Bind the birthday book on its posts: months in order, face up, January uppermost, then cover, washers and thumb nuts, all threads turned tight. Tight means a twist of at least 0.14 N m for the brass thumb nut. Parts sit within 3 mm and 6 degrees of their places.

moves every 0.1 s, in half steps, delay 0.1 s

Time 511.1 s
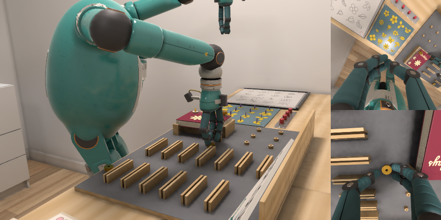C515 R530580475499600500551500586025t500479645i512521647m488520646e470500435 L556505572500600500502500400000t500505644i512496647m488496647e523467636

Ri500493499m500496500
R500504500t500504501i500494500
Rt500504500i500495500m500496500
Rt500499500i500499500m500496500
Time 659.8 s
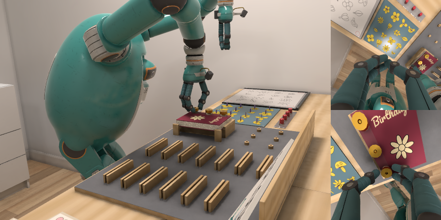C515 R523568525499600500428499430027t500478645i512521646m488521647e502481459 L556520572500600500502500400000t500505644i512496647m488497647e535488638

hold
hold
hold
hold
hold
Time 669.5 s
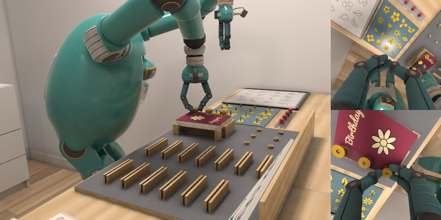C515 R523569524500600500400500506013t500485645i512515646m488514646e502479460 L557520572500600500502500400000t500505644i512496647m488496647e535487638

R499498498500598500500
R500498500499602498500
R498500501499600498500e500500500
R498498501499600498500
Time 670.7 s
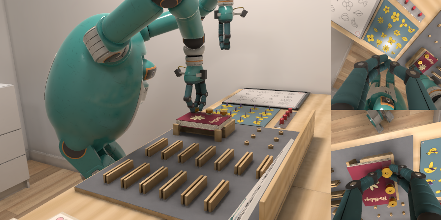C515 R522569524500600500569500572013t500485645i512515646m488514646e502477461 L556520572500600500502500400000t500505644i512496647m488496647e535487638

R500502500500558500500t500520491i500486495m500484494e501500502
R502500499499520498500t500523489i500485494m500482493
Rt500525487i500483492m500480491
R502502499500500500500t500526486i500481492
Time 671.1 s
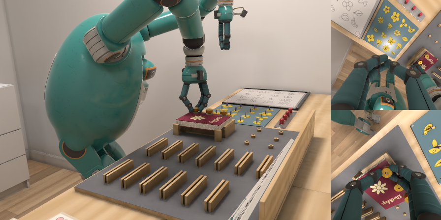C515 R522569524500600500590500543013t500485645i512515646m488514646e502476461 L556520572500600500502500400000t500505644i512496647m488497647e535487638

Rm500480491
Ri500482492
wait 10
R502500499500516500500
R502500499500534500500
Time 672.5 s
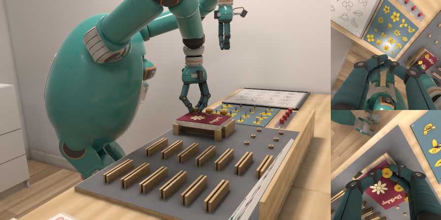C515 R522569524500600500591500541013t500485645i512514645m488514646e502476461 L556520572500600500502500400000t500505644i512496647m488496647e535487638

R502500499500540500500
R502500499500538500500
R502500499500524500500
hold
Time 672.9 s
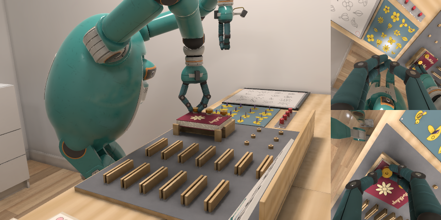C515 R522569525500600500599500515013t500485645i512514645m488514646e502475462 L556520572500600500502500400000t500505644i512496647m488497647e535487638

hold
hold
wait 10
R502502499498530501500e503502501
R502502499498562501500
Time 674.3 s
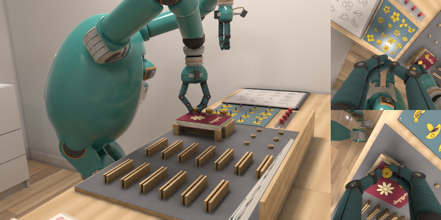C515 R522569525500600500599500511013t500485645i512514645m488514646e502475462 L556520572500600500502500400000t500505644i512496647m488496647e535487638

R502500499499574498500
R502500499499570498500e500498500
R501500497500544500500
R503502496i500483493m500478490
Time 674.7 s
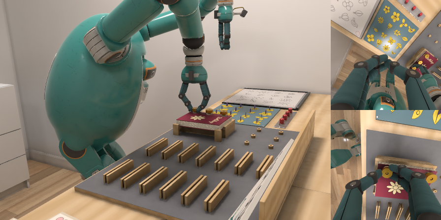C515 R522569525500600500593500462013t500484645i512514645m488516647e502475462 L556520572500600500502500400000t500505644i512496647m488496647e535487638

hold
Ri500486494m500476489
hold
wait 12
R502500495498528501500
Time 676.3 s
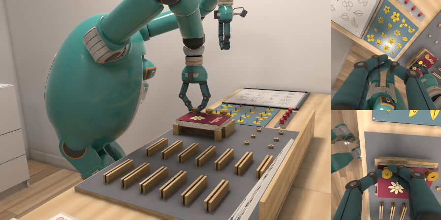C515 R522569525500600500591500459013t500484645i512512645m488516647e502475462 L556520572500600500502500400000t500505644i512496647m488496647e535487638

R502500495498552501500
R500502496500538500500
R497502495500514500500i500491496m500474488
hold
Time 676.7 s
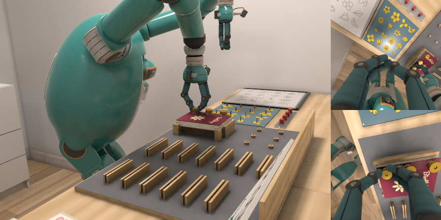C515 R523569525500600501579501438011t500485645i512509644m488517647e502474463 L557520572500600500502500400000t500505644i512496647m488496647e535487639

hold
hold
hold
hold
hold
hold
hold
Ri500493497m500473487
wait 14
Ri500494498m500472486
hold
hold
hold
hold
hold
hold
hold
hold
hold
hold
hold
hold
hold
Rt500518492i500495498m500479491
Rt500506498i500499499m500494498
Rt500499500i500501500m500501500
Rt500498500i500502500m500502500
Rt500497500i500503500m500503500
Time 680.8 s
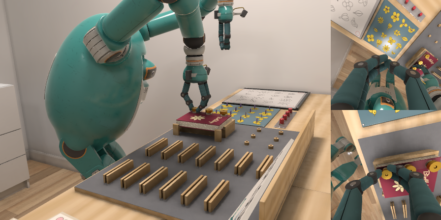C515 R523569525500600501578500438014t500483645i512511645m488518647e502474463 L556520572500600500502500400000t500505644i512496647m488496647e535487638

Rt500496500i500505500m500504500
Rt500495500i500509501
Rt500495500i500510501
Rt500498500i500507501
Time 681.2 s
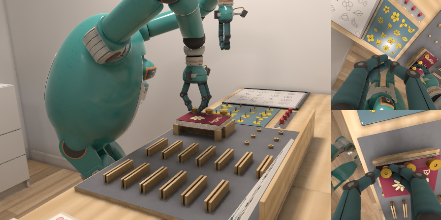C515 R522569525500600500578501438024t500479645i512517646m488522647e502474463 L556520572500600500502500400000t500505644i512496647m488496647e535487638

Ri500503501
R500498500t500496500i500505501m500505500
R500486500t500495500i500505500
R502472499
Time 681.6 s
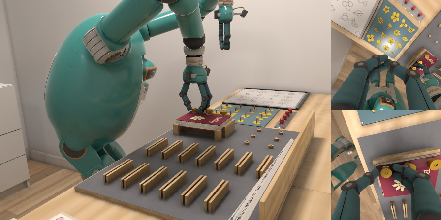C515 R522569525499600500578501438031t500476646i512524647m488523647e502474463 L556520572500600500502500400000t500505644i512496647m488496647e535487638

R503454492
R504442480t500496500i500504500m500504500
R505442455t500494500i500505500m500506500e449510453
R508450434t500495500e438524441
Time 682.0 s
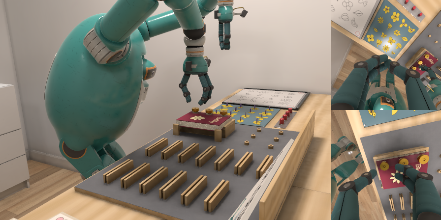C515 R523559522500600500578500438041t500471646i512528647m488528647e496472459 L556520572500600500502500400000t500505644i512496647m488496647e535487638

R509460421i500503500e437534442
R507466421
R507472430
R506476442
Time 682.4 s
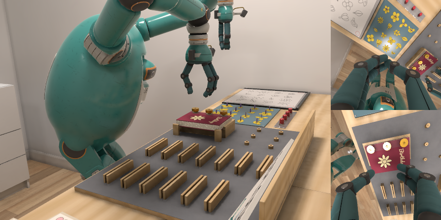C515 R525550506500600501578501438050t500466646i512532647m488533647e482479446 L556520572500600500502500400000t500505644i512496647m488497647e535487638

R504484458
R502490472
R502496486
hold
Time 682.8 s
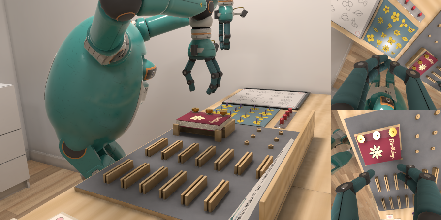C515 R526546496500600501578501438050t500466646i512533647m488533647e475483441 L556520572500600500502500400000t500505644i512496647m488497647e535488638

R501500502
hold
hold
hold
